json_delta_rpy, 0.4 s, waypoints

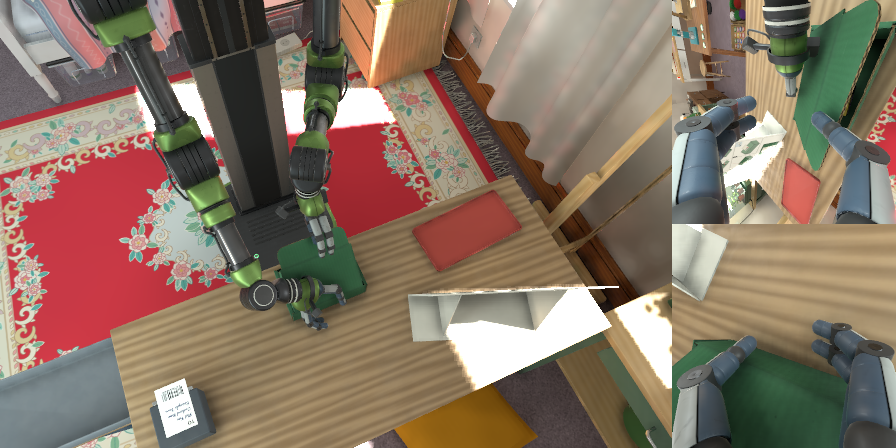R 648 -8 910, 40 44 -81, 31 -89 -33, 59, tips 0 -39 145, 12 38 147, -12 38 146. L 527 14 1086, 68 -6 -74, -74 -4 -67, 59, tips 0 39 145, 12 -37 147, -12 -38 147. Base. Camera 961 -149 2198, -38 18 -91, 40 92 1

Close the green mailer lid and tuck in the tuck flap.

{"right": {"thumb": {"thumb_x": 0.0, "thumb_y": -0.2, "thumb_z": 0.0}, "index": {"index_x": 0.0, "index_y": 0.6, "index_z": 0.0}, "middle": {"middle_x": 0.0, "middle_y": 0.0, "middle_z": 0.1}}, "left": {"position": {"x": -13.5, "y": -0.4, "z": -47.8}, "rotation": {"roll": 0.1, "pitch": 7.6, "yaw": -0.5}, "grip": 0.42, "thumb": {"thumb_x": 0.0, "thumb_y": -4.0, "thumb_z": 0.0}, "index": {"index_x": 0.0, "index_y": 3.2, "index_z": 0.0}, "middle": {"middle_x": 0.0, "middle_y": 3.2, "middle_z": 0.0}}, "base": {"forward": -0.2, "left": -0.1, "turn_left": 0.0}}
